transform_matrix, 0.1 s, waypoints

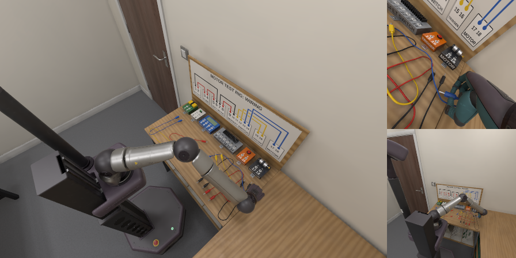R 539 -448 856, 3 -2 -100, 99 14 3, 2, tips 18 34 106, 18 57 108, 7 45 62, -10 43 56, -22 42 51. Base. Camera 174 -523 1862, 33 50 -80, 78 -62 -7
matrix: -0.135 0.990 0.028 0.539 0.991 0.135 -0.017 -0.448 -0.021 0.025 -0.999 0.856; gripper: 0.002; thumb: 0.018 0.034 0.106; index: 0.018 0.057 0.108; middle: 0.007 0.045 0.062; ring: -0.010 0.043 0.056; little: -0.022 0.042 0.051
base: 0.000 0.000 0.000

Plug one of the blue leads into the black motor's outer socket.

matrix: 0.161 0.986 0.032 0.581 0.972 -0.164 0.168 -0.443 0.171 0.004 -0.985 0.856; gripper: 0.001; thumb: 0.019 0.041 0.103; index: 0.020 0.051 0.105; little: -0.021 0.041 0.051
